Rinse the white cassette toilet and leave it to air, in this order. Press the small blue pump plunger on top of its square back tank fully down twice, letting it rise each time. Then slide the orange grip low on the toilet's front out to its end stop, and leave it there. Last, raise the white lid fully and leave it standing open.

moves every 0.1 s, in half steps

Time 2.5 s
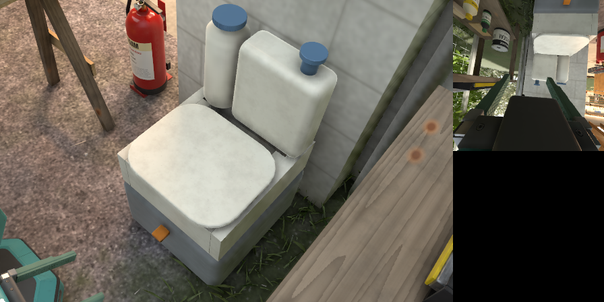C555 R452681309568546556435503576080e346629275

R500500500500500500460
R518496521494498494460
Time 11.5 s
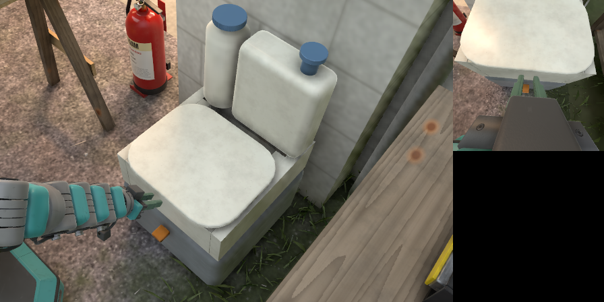C555 R468755383541577549576500435025e423647320

R490602490499500501540e555582504
R496604496499500501535e558588510
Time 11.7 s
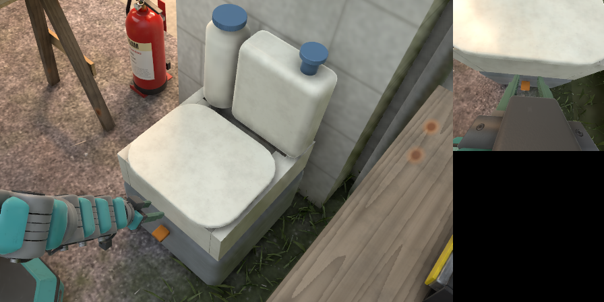C555 R467767383540577549577500436043e429656320

R497606500e558594516
R499606501496502501500
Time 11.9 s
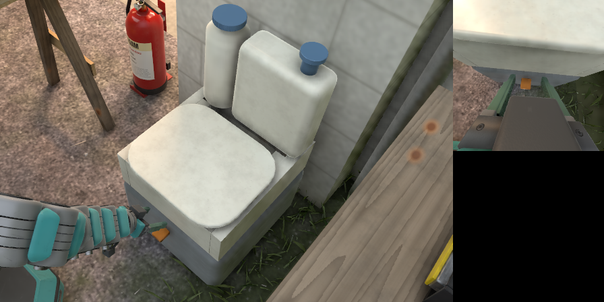C555 R467779383540578548576500436061e436667321

R499604501
R499576501
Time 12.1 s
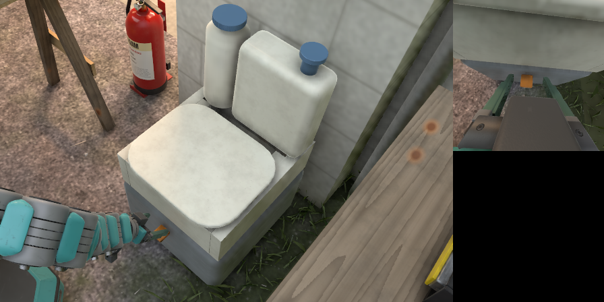C555 R467791383540579547576500435064e441677324

R501530499500500500500
R499502499
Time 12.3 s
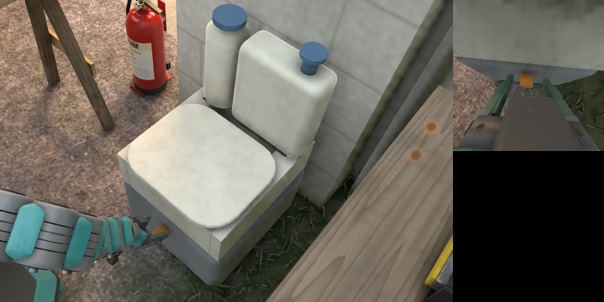C555 R467792383540579547576500436064e443682325

Re496504490
hold
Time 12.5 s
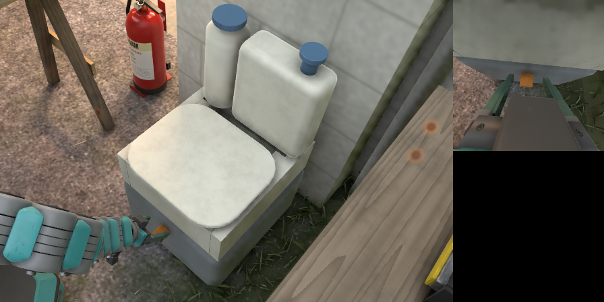C555 R467792383540579547576500436064e443682324

hold
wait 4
R501496499
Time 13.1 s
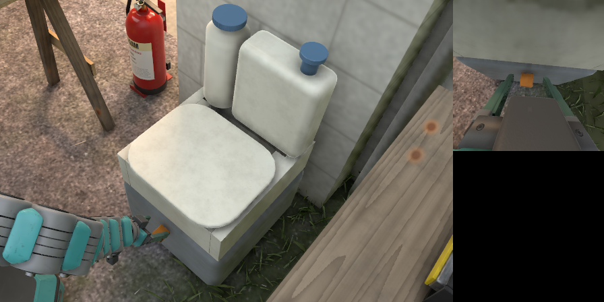C555 R467792383540579547576500435064e443682323

hold
R500498500
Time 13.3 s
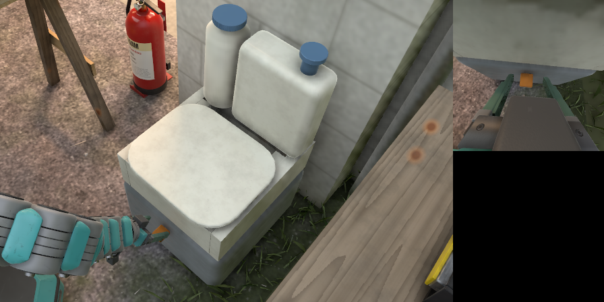C555 R467792383540579547576500435064e443682323

hold
R500506500
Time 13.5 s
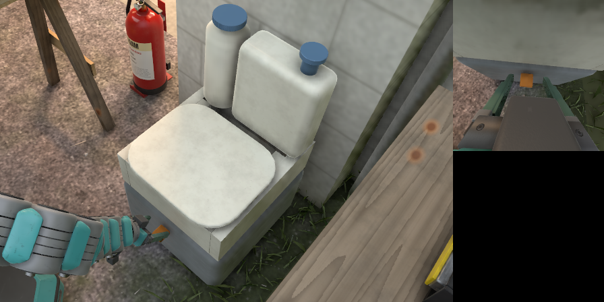C555 R467792383540579547576500435064e443682323

R503534506501500499500
R506562508503500497500
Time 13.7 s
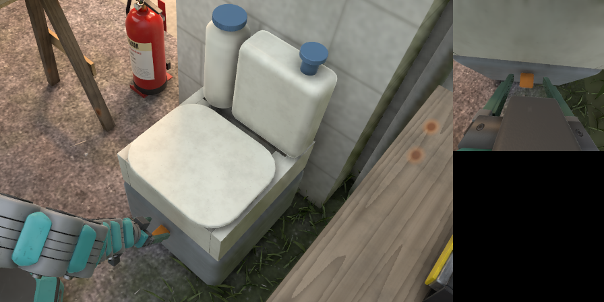C555 R468798384540578548576500435064e444686324

R507572510504500496500
R504568510504502496460
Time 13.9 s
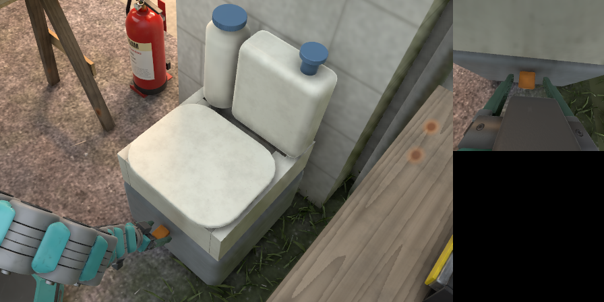C555 R469806385541577549576500435064e446695323

R503552508503502497460
R500536503500500500460
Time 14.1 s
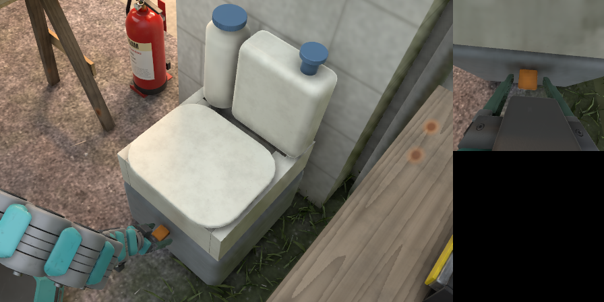C555 R469812386542577549576500435064e448703324

R501516501
R507504496
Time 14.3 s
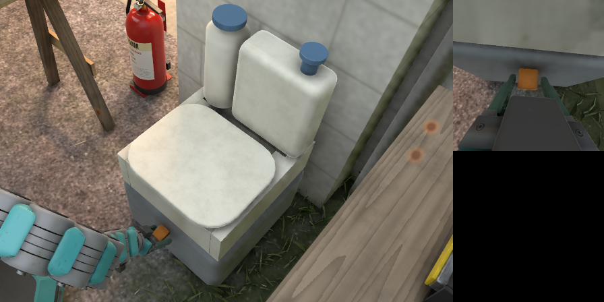C555 R469813386542577549576500435051e448705325

R525498477500500500460
R545496460500500500460
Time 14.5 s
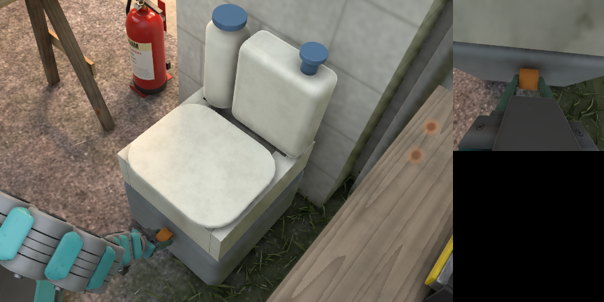C555 R473813383541577549576500435040e448705323

R557496452501500499460
R554496455
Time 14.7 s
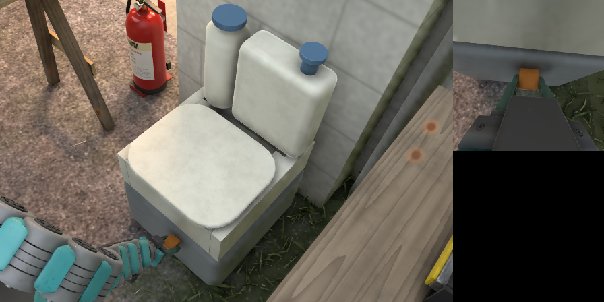C555 R479813377541577549576501435040e448705317

R540496466500502497500e490504465
R518496482e490506482
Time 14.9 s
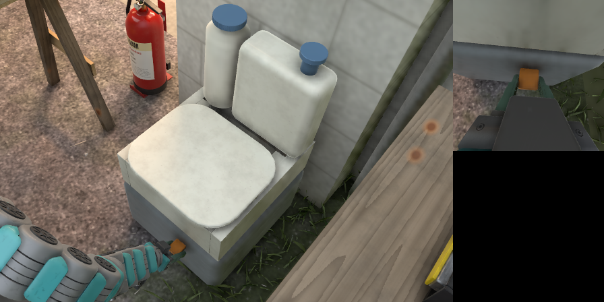C555 R482813375541577549576501435040e447705312

R510496490e496504493
hold
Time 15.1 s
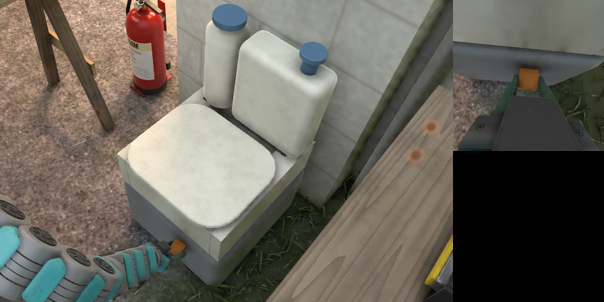C555 R482813375541577549576501435040e446705312

hold
R507496493499500499514
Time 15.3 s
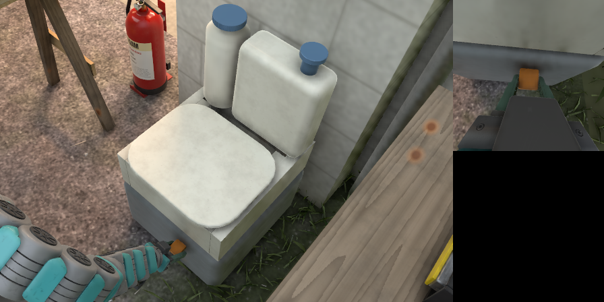C555 R482813375541577549576500435040e447705312

hold
hold
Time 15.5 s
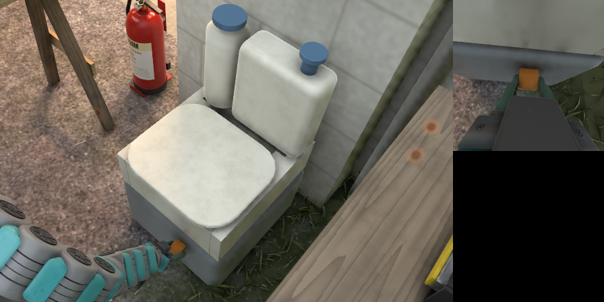C555 R483813374541577549576500435045e447705312

hold
hold
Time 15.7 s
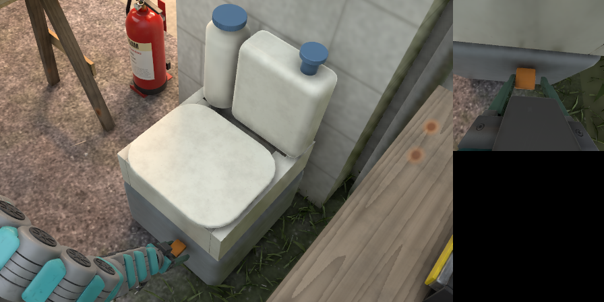C555 R483813374542577548576500435054e447705311

hold
R499498501
R497468503501500499500
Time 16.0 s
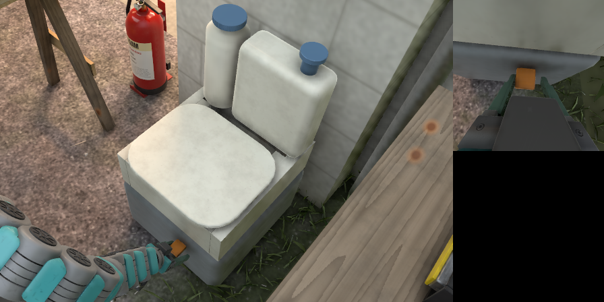C555 R483813374542577549576500435054e447705311

R493422501501500499460
R494394503500500500460
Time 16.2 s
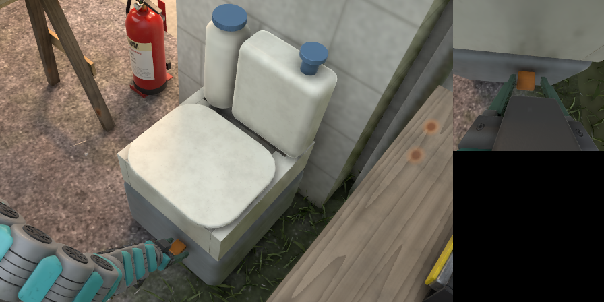C555 R483805374542577549576499435054e447698311

R500390508501500501460
R508388511
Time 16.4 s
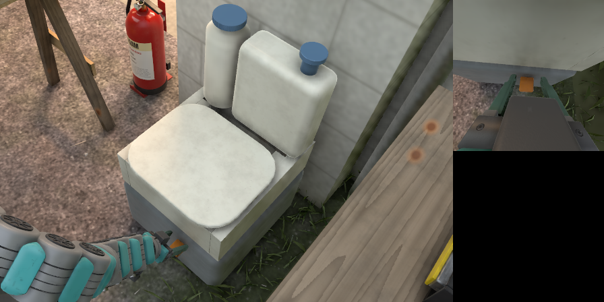C555 R483793375542577548576500435048e445686312

R511388514500500500460
R510394516500498500461
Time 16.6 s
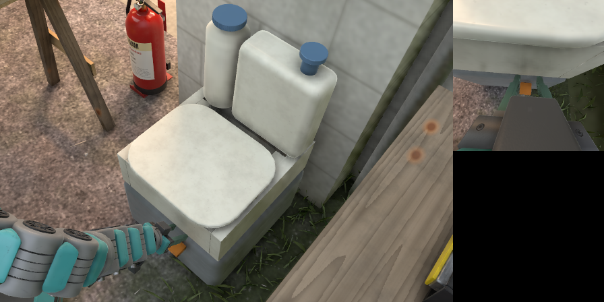C555 R484781376542577548576499434030e442674314

R507404513
R506414508503500500500
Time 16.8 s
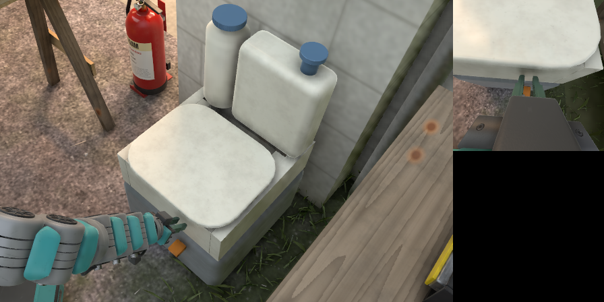C555 R485770377542577548576499435012e438665315

R503420506
R504422504
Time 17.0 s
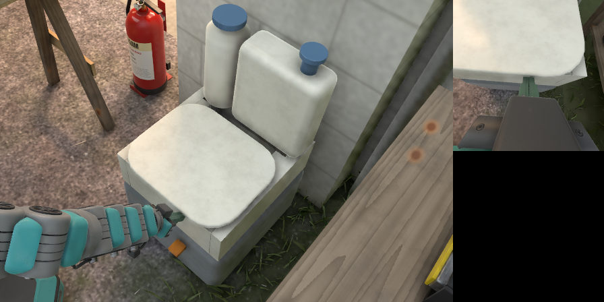C555 R485762378542577548576500435000e435658315

R506416506
R513408513
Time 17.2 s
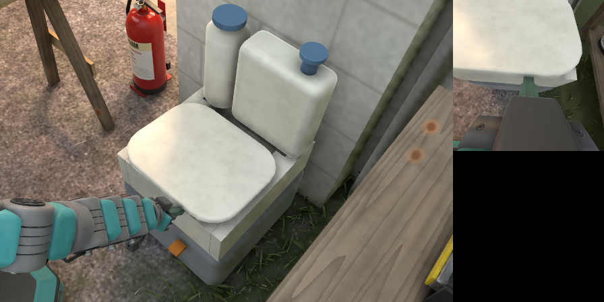C555 R485753378541577548576500435000e431651315

R521398521
R528396531
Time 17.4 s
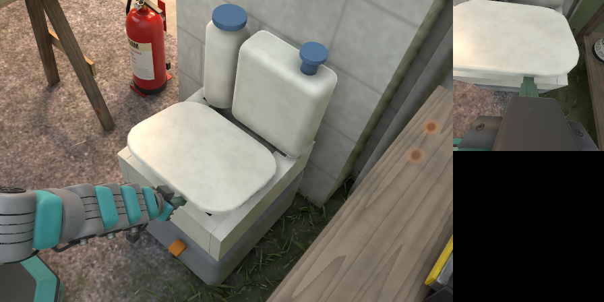C555 R487741380541577548576500435000e427644316

R534400540
R541404547
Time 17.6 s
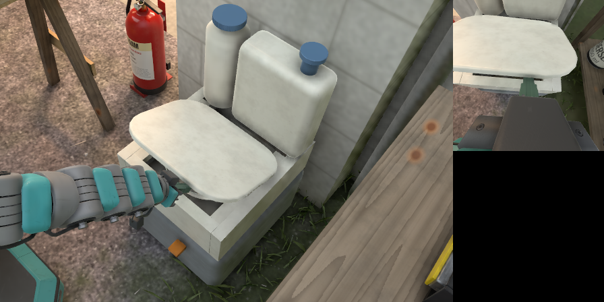C555 R490730384542577549576500435000e425638319

R541410549
R547412555503500497500
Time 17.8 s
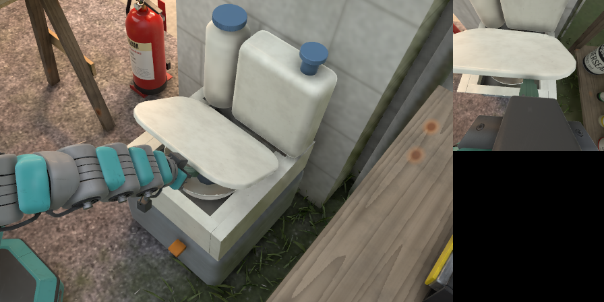C555 R495720389541577549576500435000e425633323

R551416559506500494500
R552422564507500493500
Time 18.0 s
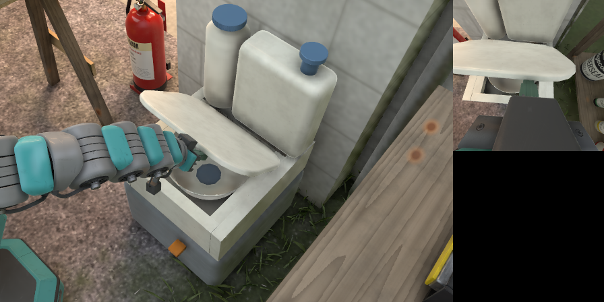C555 R500711395542576550576501435000e426630328

R557424565507500493500
R558430566507500493500
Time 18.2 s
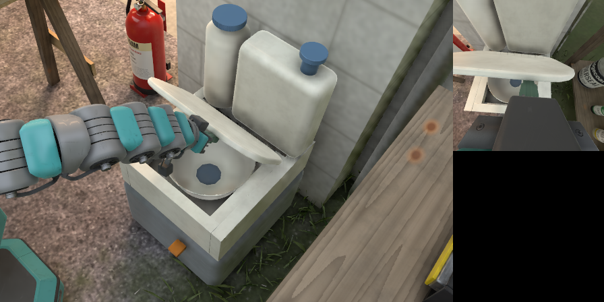C555 R506703402543574552576501435000e428629334

R561434569508502492500
R562442574508502492500
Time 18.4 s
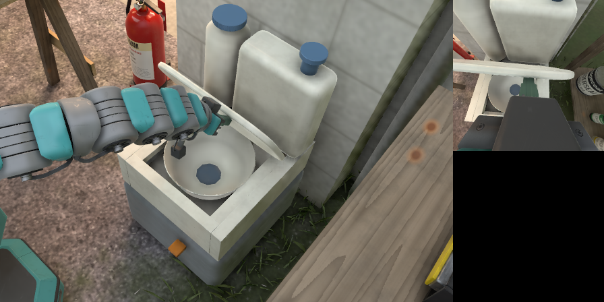C555 R513695410545571554576501435000e431629341

R565452576507500493500
R565462576507500493500
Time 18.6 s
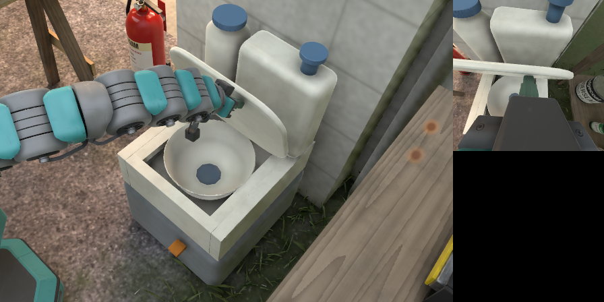C555 R520690419546569555576501435000e435631350

R566470575508502492500
R561478569507502493500e535540583
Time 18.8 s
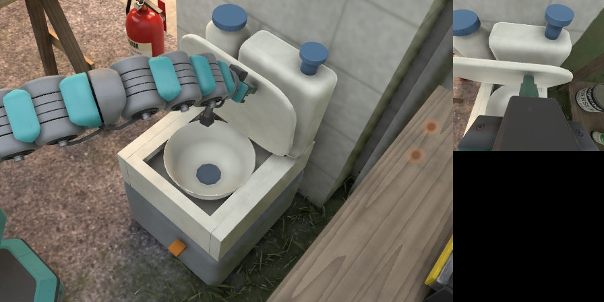C555 R527687427548567557576501435000e439635361

R552486558507502493500e537542571
R537496542
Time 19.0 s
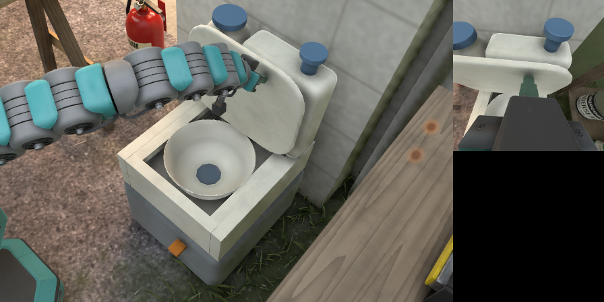C555 R533685434549565558576501435000e442640369

R523496528503500494500
R511496511
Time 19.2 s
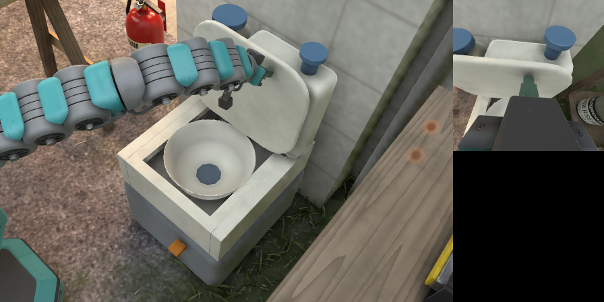C555 R536685438550564559576500435000e444643373

R503500503
hold
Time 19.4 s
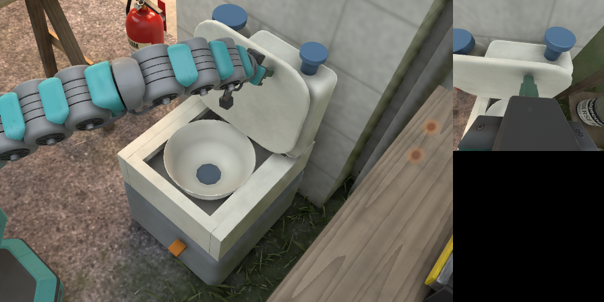C555 R536685438550563559576500435000e444643373

hold
R483490477501500499540e486486477
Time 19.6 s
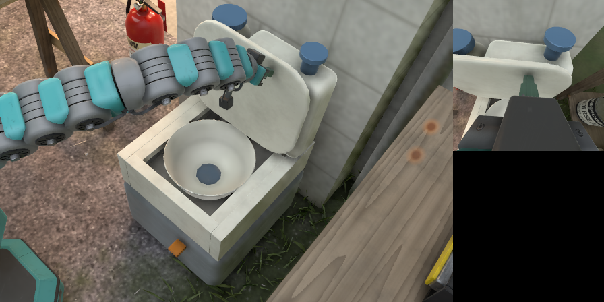C555 R536685437550563559576500435000e444643373

R463480452501500499540
R449474438501502501540
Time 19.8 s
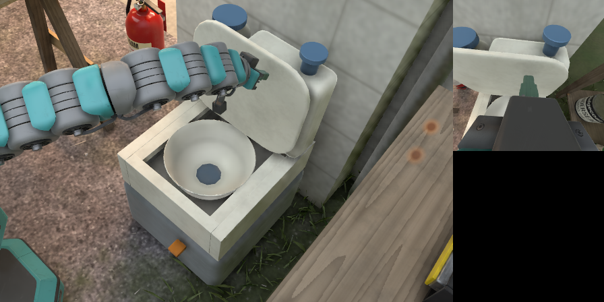C555 R531683431551563559576500435000e441639367

R443472432500500500540
R439472431500500500540
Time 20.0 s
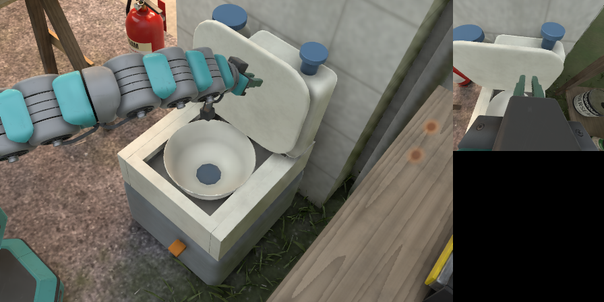C555 R525680424551562559576500435018e436632357

R436472425499500501540
R438470424499498501540
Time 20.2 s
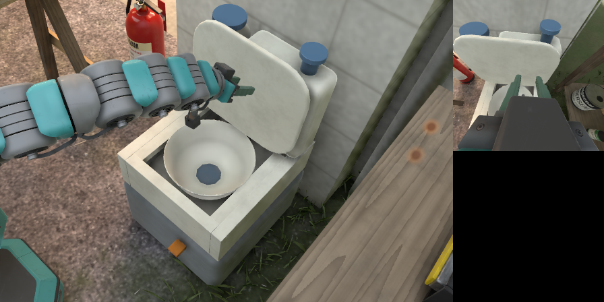C555 R518677416552562559576499435036e430626346

R438470424499498501540
R448476436499500501539
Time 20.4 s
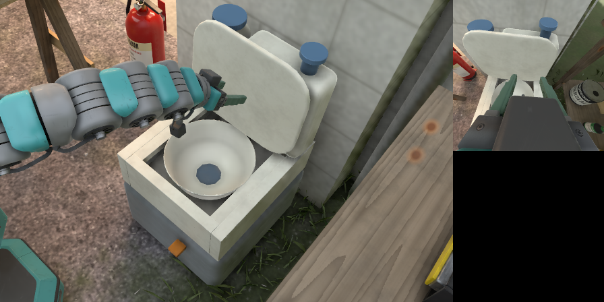C555 R511674408552562559576499435054e425622337

R472486466
hold
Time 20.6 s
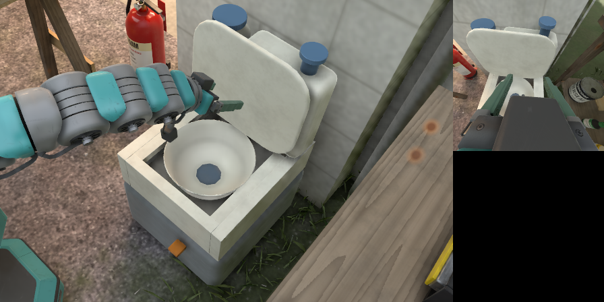C555 R509673406551562559576499435072e421620333

hold
hold
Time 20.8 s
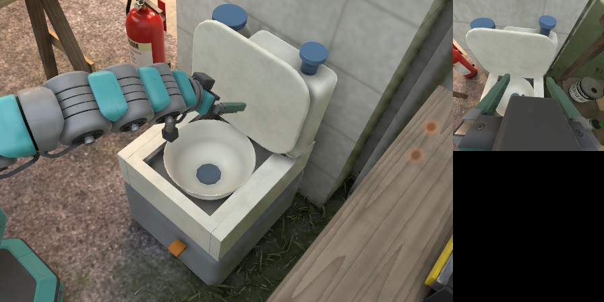C555 R509673406551563559576499435080e422620333

R497496497
hold
R496496496
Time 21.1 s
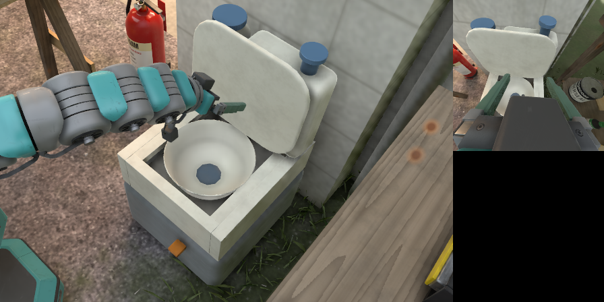C555 R509673406551563559576499435080e422620333

hold
hold
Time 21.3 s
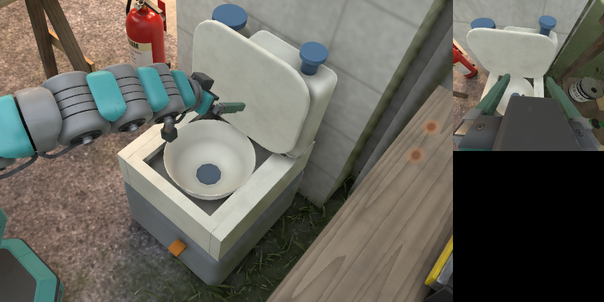C555 R509673406551563559576499435080e421620333

R500498497
hold
